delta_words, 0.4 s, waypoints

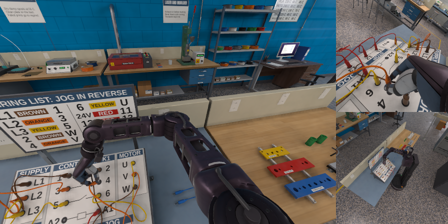R -269 466 222, 25 96 -12, -90 18 -41, 2, tips 12 28 105, 13 49 106, 5 38 53, -9 36 47, -18 35 43. Base. Head -43 35. Camera 670, 0 58 82, 100 0 0

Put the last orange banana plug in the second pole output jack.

R left 1 down 6 away 3 tipnear 4 close 2t502512497i502489496r500499500l501499501 B500500500 E501500
